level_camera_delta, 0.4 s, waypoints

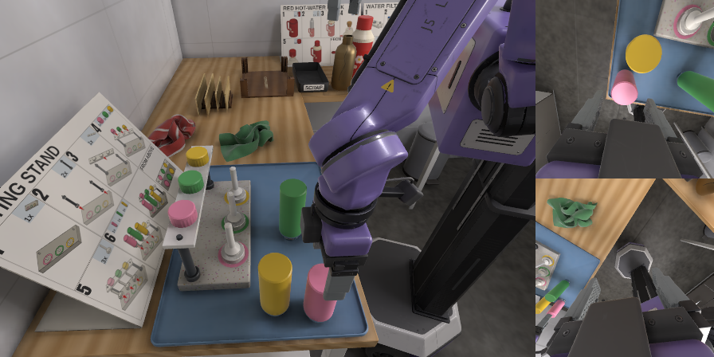R 198 149 838, 0 100 0, 67 0 74, 94. L 85 371 228, 0 100 0, -4 0 100, 74. Camera 529, -1 66 76, 100 1 0

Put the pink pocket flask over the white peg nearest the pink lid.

R500500500 L501550499500500500500
